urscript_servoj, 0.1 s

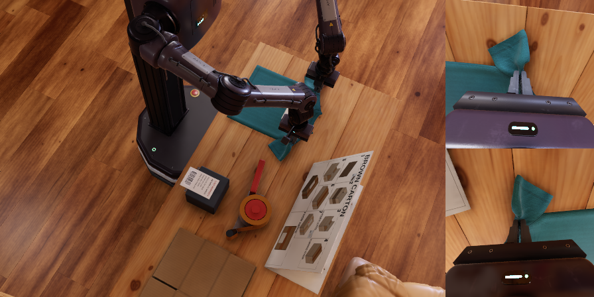R joints 87 8 -124 67 -56 10 59, 537 -67 32, 0 0 -100, -100 -6 0, 4. L joints 89 27 -124 79 -55 4 57, 520 178 33, 0 0 -100, 100 6 0, 4. Torso joints 775. Base. Camera 713 -864 1624, -21 36 -91, 86 51 0
servoj([1.5171, 0.1419, -2.1688, 1.1650, -0.9825, 0.1719, 1.0338]) # right
rq_move(246) # right
servoj([1.5452, 0.4701, -2.1630, 1.3849, -0.9650, 0.0775, 1.0031]) # left
rq_move(246) # left
set_torso([0.775])
set_base([0.000, 0.000, 0.0000])

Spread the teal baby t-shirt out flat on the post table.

servoj([1.5502, 0.1596, -2.1508, 1.2004, -1.0104, 0.1771, 1.0402]) # right
rq_move(242) # right
servoj([1.5787, 0.4911, -2.1495, 1.4221, -0.9951, 0.0805, 1.0108]) # left
rq_move(243) # left
set_base([0.000, 0.000, 0.0005])
